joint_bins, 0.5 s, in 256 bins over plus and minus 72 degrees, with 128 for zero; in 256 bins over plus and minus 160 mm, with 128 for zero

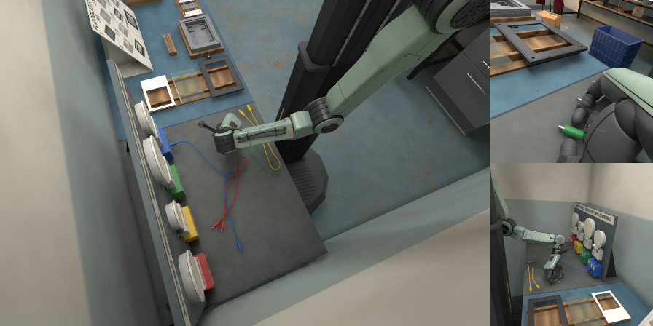R joints 93 9 73 -42 -95 145, -110 -417 1, -32 -28 -90, -66 75 0, 12, tips 22 34 129, 23 79 130, 8 52 89, -13 49 79. Torso joints 744. Base. Camera 430 -509 946, -35 15 -92, 24 97 7

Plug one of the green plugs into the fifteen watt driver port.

128 127 129 128 128 128 27 128 128 128 128 128 128 128 128 128 128 128 128 128 128 128 128
